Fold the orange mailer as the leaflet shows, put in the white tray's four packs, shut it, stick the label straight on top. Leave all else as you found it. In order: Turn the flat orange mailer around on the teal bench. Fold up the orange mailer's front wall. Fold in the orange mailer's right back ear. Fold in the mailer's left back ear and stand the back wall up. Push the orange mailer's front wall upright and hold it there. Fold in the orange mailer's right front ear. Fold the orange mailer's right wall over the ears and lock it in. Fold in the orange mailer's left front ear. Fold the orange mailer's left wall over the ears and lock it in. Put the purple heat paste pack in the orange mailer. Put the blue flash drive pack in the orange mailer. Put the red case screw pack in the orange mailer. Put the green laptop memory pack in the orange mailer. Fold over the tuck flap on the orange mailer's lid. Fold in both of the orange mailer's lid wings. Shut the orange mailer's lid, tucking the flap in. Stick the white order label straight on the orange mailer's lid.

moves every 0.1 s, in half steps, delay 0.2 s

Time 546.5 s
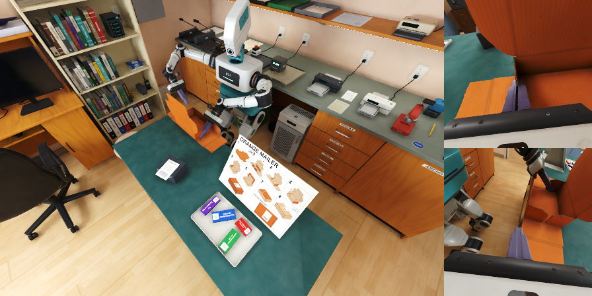C550 R430719549552562441426499433000e414668661 L458727466442559444431500572002e554655467

R495526522496550446500
R489538517496550446500
R485548511494552443500
R484550507494552445500
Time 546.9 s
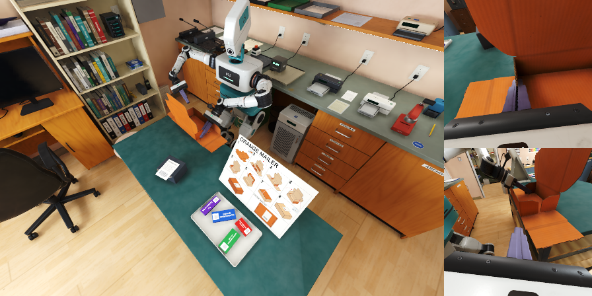C550 R429724554546537419412532465000e424677676 L458727466442559444430500572002e554655467

R480548505495550448500
R480542501495546452500
R476534494498534464500
R473522486499518482500
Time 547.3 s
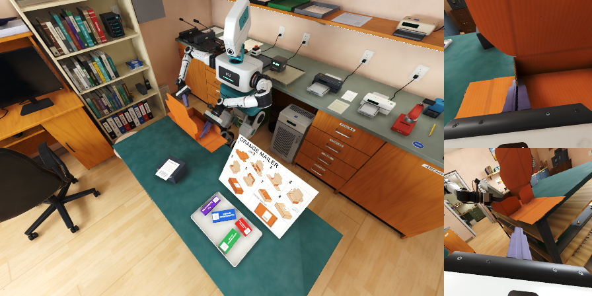C550 R425734556524519405424564494000e427678679 L458727466442559444430500572002e554655467

R468508476500508494500
R464500468500502498500e478504470
R472498474e483506481 Le496502500
R487498489
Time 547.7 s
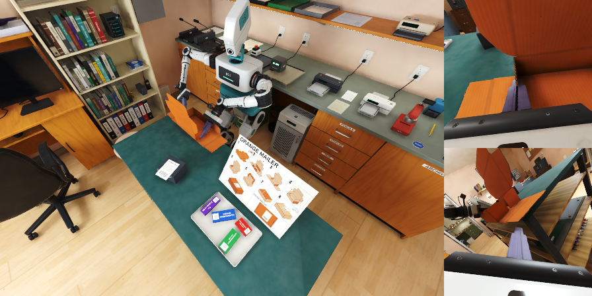C550 R419737551517517403429571500000e422679674 L458727466442559444430500572002e554655467

hold
hold
hold
hold
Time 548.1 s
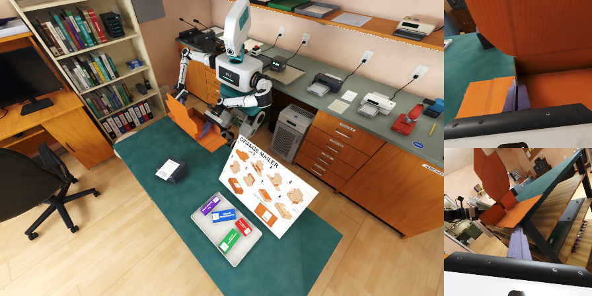C550 R417736550517517403429571500000e422679673 L458727466442559444430500572002e554654467

hold
R502502500
hold
R500502500
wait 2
R500486496
R500468494
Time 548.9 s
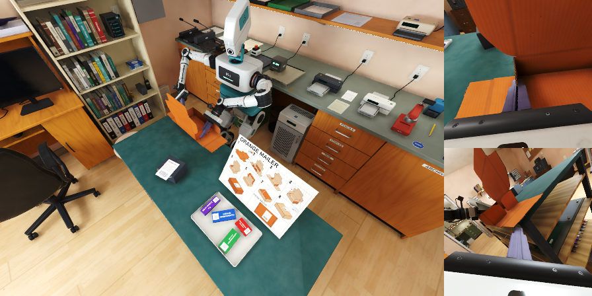C550 R417736550517517403429571500000e422679673 L458727466442559444430500572002e554654467

R500454494500500498500
R499444492502500494500
R501436482508500476500
R502434472513500459510
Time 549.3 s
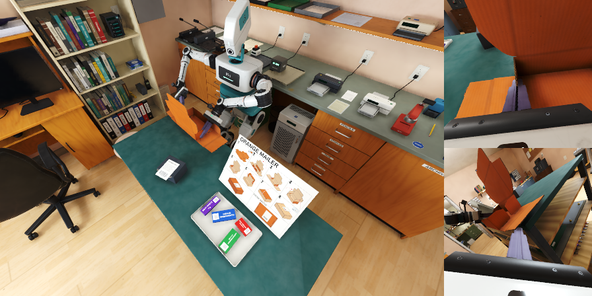C550 R418727549517518403431572501000e425678677 L458727466442559444430500572002e554654467

R506438462517500449509
R511442457518502445528
R515458453520504443500
R517474453519502447540
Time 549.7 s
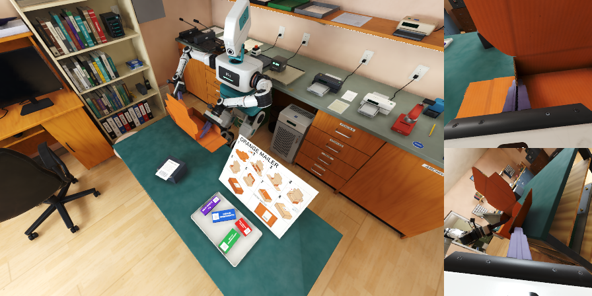C550 R419714542524522405459591510005e423677674 L458727465443559444430499571002e554654467

R519484449514498469532
R522490445509494489529
R527498448506492498500
R531502452506490500500
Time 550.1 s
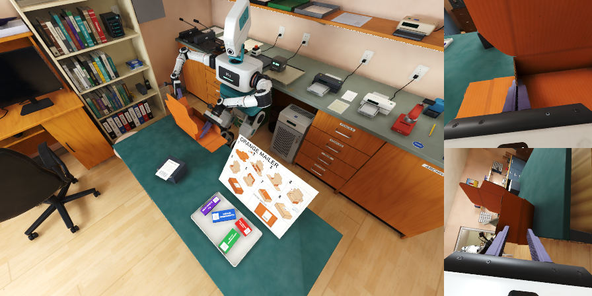C550 R424709529532526409481596521068e416675664 L458727465443559444430500571002e553654467

R527504458506490500500e477484452
R524502464508492503504e481476453
R522506467517496513500e485448451
R522510471528498526494e494404443
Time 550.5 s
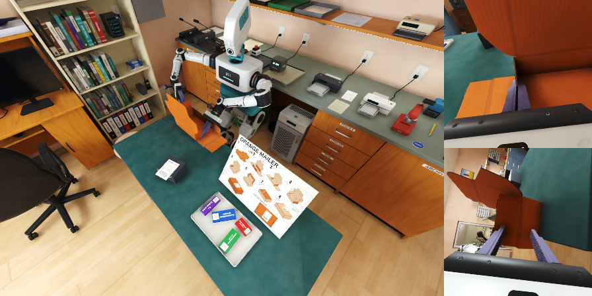C550 R430709522538530412479595523072e411671654 L458727465443559443430500571002e553654467

R518514477538500535500e507368426
R511516483545502541488e528346412
R505518486543506543500e553342401
R503522490535510544500e573354401
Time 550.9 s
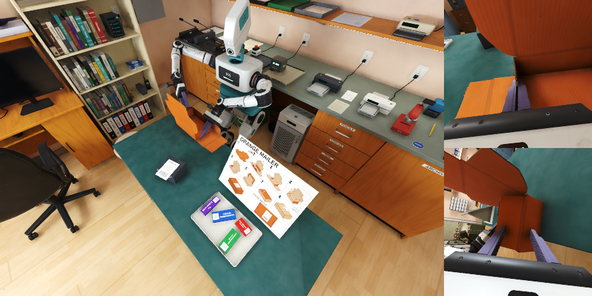C550 R434711517528559424458578546060e412646639 L458727466442559444430500572002e554654467

R500524494531510544492e582380403
R500526498533510548500e591402398
R500530498535510550491e591428394
R496534500531508548500e579458399
